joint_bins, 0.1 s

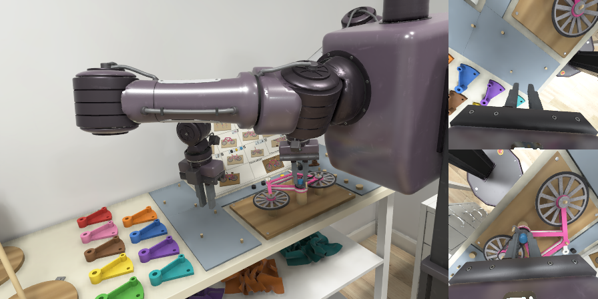R joints 103 15 -116 114 -64 3 49, 363 -23 893, -1 0 -100, 68 73 0, 17. L joints 112 65 -121 122 -76 2 81, 389 281 931, 0 0 -100, -89 -45 0, 19. Torso joints 739. Base. Camera -305 587 1376, 81 -44 -37, -52 -84 -13

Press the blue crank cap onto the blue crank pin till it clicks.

127 128 128 127 128 128 128 0 128 128 128 128 128 128 128 44 128 128 128 128
